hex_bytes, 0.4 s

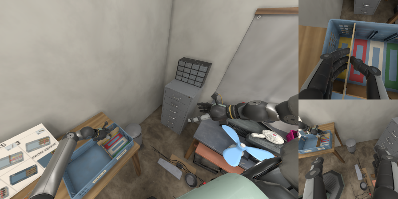R 257 410 372, -59 62 51, 70 8 71, 126, tips 0 -75 145, 23 74 147, 0 74 147, -23 74 147. L -331 744 444, 22 86 47, 81 11 -58, 0, tips 0 11 143, 23 -3 145, 0 -4 145, -23 -4 145. Base. Camera 816, 0 64 77, 100 0 0

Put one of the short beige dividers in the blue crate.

8008008008008008000008008008008008008008008008008008008007D481584E800800800FFF800800800800800800800800800800800800800800800
